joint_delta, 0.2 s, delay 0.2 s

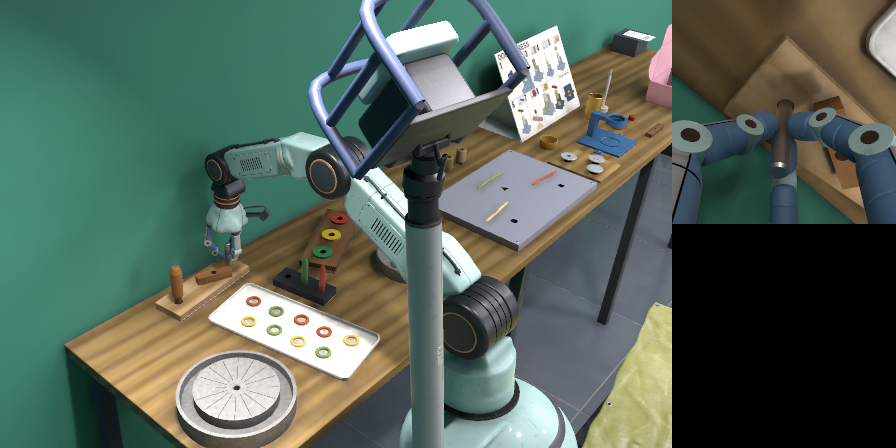R joints -1 48 60 0 60 -108, 645 16 58, 6 0 -100, -34 94 -2, 7, tips 0 -13 145, 9 5 145, -9 5 144. Torso joints 261. Base. Camera -550 981 1140, 55 -63 -54, -73 -68 4

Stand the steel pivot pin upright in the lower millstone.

R500478495500527500514t500524483i471484474m529483474
